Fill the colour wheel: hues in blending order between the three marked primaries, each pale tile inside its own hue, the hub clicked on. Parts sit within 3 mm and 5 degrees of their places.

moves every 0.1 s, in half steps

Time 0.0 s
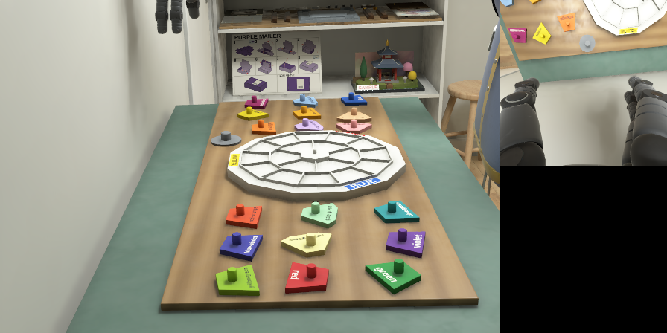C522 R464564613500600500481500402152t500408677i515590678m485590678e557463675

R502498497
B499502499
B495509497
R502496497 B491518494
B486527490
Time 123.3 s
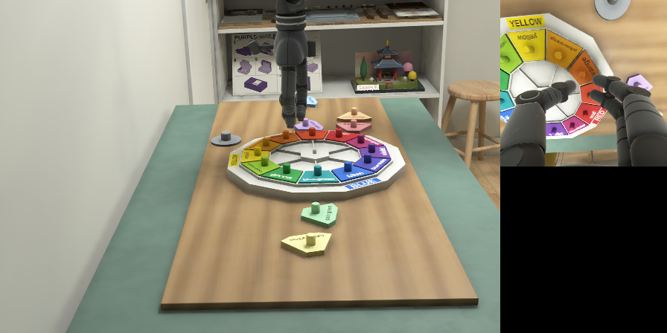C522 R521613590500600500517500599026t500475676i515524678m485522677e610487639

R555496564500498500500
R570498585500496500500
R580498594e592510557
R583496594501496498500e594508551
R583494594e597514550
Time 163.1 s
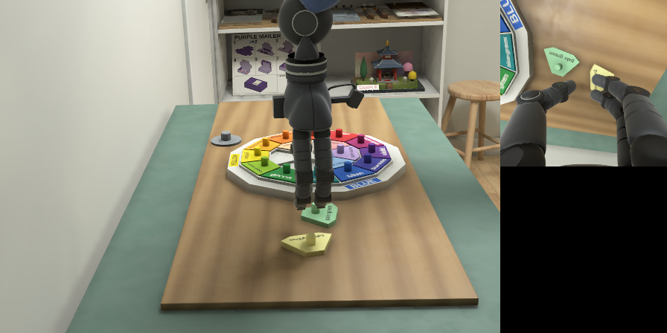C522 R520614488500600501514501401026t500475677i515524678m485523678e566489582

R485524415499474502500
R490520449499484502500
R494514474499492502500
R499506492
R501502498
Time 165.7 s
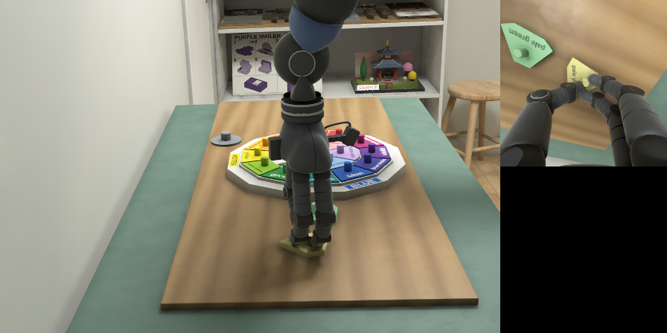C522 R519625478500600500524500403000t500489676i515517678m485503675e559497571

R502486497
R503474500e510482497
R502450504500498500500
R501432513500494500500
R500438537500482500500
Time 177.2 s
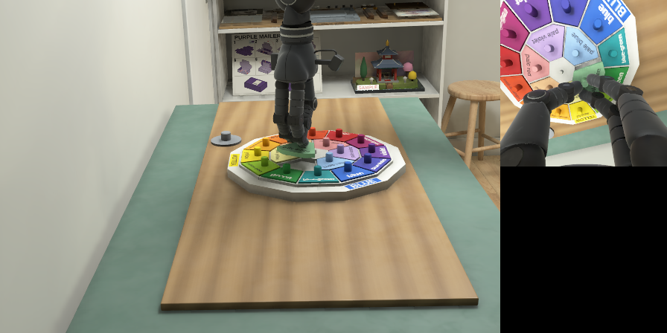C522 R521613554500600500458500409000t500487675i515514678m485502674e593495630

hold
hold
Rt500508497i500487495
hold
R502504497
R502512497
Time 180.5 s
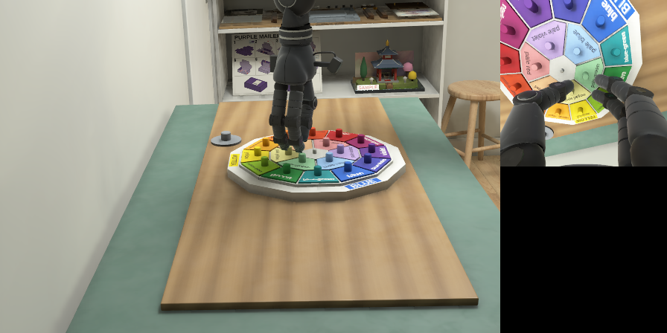C522 R520613556500600500459500409035t500471677i515529678m485527677e592496631

R458490558501496498500e509500509
R438496586500494500500e506508512
R427498605502492501500e505510511
R421496613502490501500e500510507
R422498612502490501500e493512500
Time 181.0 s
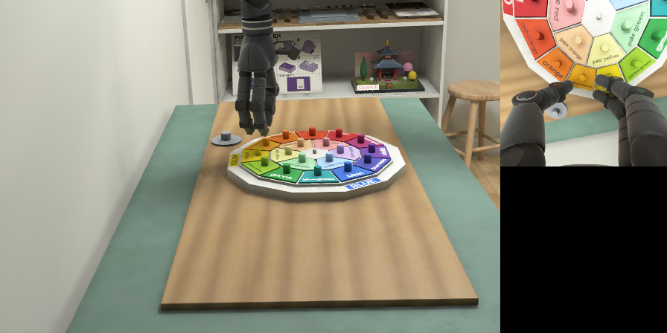C522 R502613582501600499465500406036t500470677i515529678m485528678e594497633

R423500610502492501500e485514494
R427506605503492502500e477520491
R435518591503492502500e473526490
R450530570503494502500e473530490
R470526542503496502500
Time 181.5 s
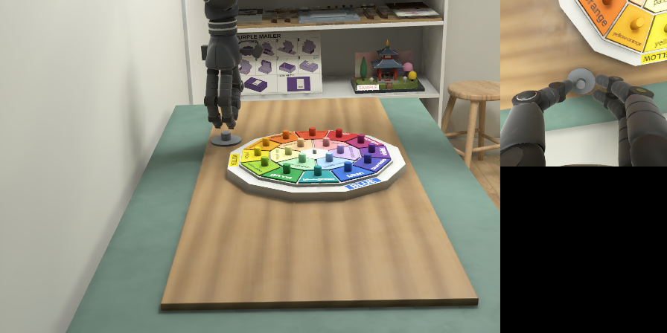C522 R485618606501600499471500404036t500470677i515529678m485528678e589502631

R486514519
R495506504
hold
R501500496
hold
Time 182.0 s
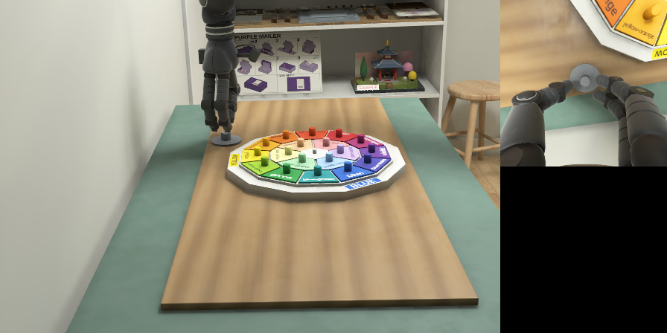C522 R484620608500600500472500404036t500470677i515529678m485528678e588503631

hold
hold
R501506498t500505500i500495500m500496500
R501514498
R502522497t500505500
R502524497499500502500t500505500i500495500m500496500
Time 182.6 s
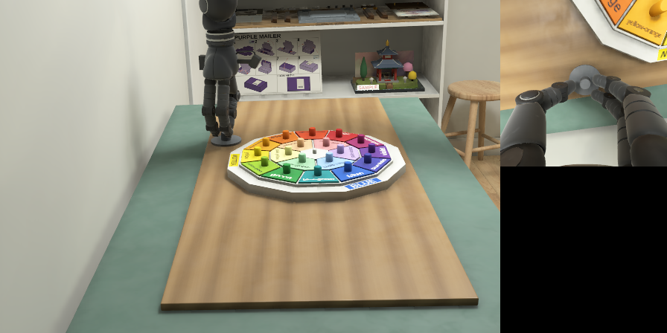C522 R484624608500600500472500404027t500475677i515524678m485525678e587505631

R502520497t500505500i500495500m500496500
R501512498500500500500t500505500
R501504498t500505500i500495500m500496500
Rt500505500i500495500m500496500
Rt500505500
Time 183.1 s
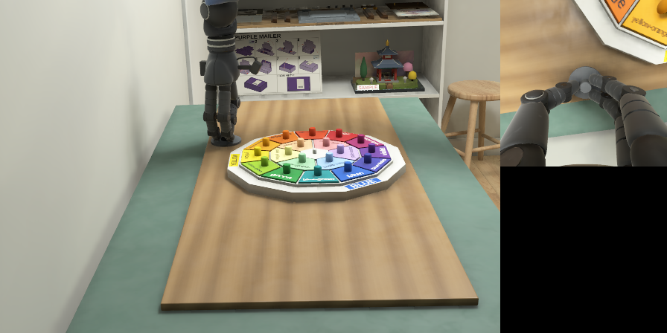C522 R484626608500600500472500404014t500482677i515518678m485519678e587507632

Rt500505500i500499500m500496500
Rt500502500m500496501
Rt500504498i500496498m500498499
Rt500513494i500488496m500492496
Rt500521489i500482493m500485493
Rt500523489i500482493m500483493
R501496496
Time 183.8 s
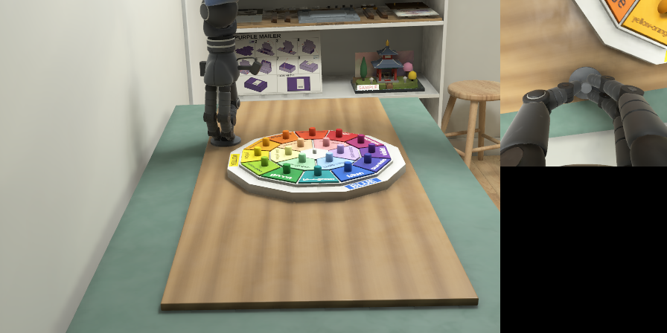C522 R484626608500600500472500404008t500485675i515515677m485516677e587507632

Rt500521490
R501492498
R501482498
R502468497
R506446495e506474492
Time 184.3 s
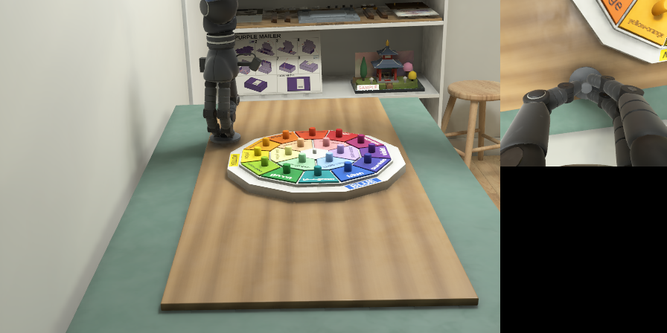C522 R484623607500600500472500404007t500486675i515515677m485516677e588506632

R514430488e511464491
R535438466e522466501
R557464445e529478514
R578482426e534484522
R593492412e534490525
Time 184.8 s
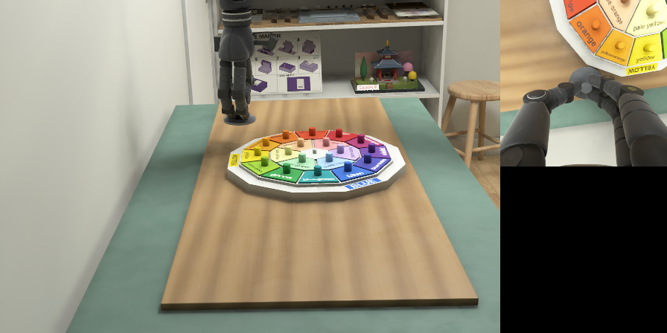C522 R495612597499600500472500404007t500486675i515515677m485516677e596497634

R598496405e530494524
R598498405e523496519
R595500409e519496514
R593502412e513498509
R578504426e507502507
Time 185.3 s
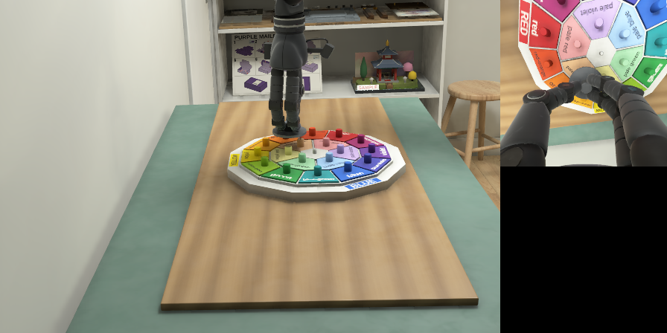C522 R521612574499600501472500404007t500486675i515515677m485516677e603494639

R559508442e501506506
R537510462
R517506480
R507502490
R502500494498500499500
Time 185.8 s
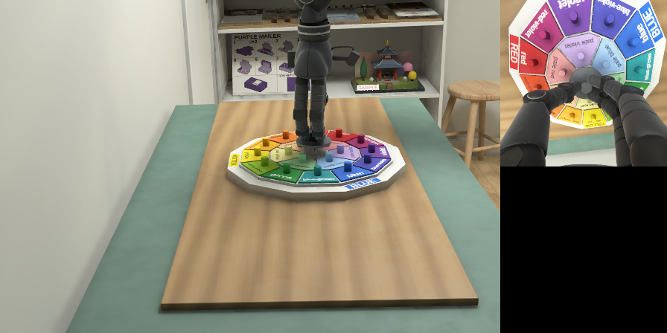C522 R529614565500600500472500404007t500486675i515515677m485516677e602494639

hold
hold
R501498498
hold
hold
R501502498
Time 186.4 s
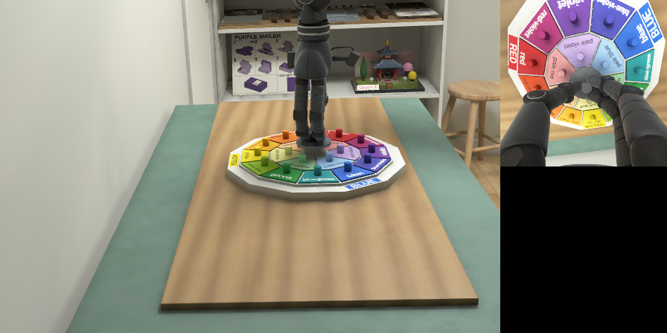C522 R529614565500600500472500404007t500486675i515515677m485516677e602495639

R503504500
R503506500
R503506500
R502506497
hold
